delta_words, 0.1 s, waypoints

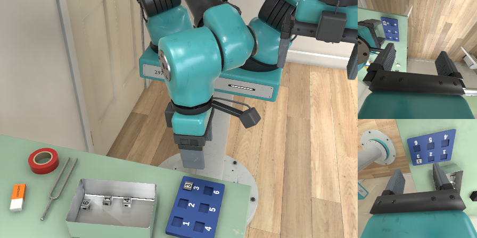R 44 487 494, 14 99 -3, -24 0 -97, 65. L 219 300 498, 0 100 0, 96 0 -29, 94. Camera 612, 1 65 76, 100 -2 0

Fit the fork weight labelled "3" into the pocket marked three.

R up 9 tipleft 1 L right 0
